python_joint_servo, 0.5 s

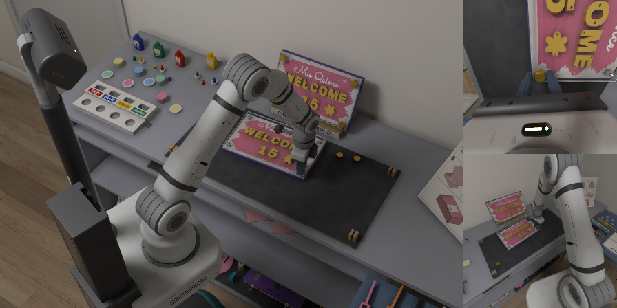R joints -1 43 106 0 31 64, 584 10 50, 0 0 -100, 89 45 0, 30. Torso joints 533. Base. Camera -318 -828 1487, 40 54 -74, 77 -63 -5
arm.servo_j([-0.018, 0.747, 1.849, 0.001, 0.545, 1.119])
arm.gripper.move(0.030)
torso.move(0.533)
base.move(0.000, 0.000, 0.000)

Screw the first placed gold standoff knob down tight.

arm.servo_j([-0.018, 0.747, 1.848, 0.002, 0.548, -0.055])
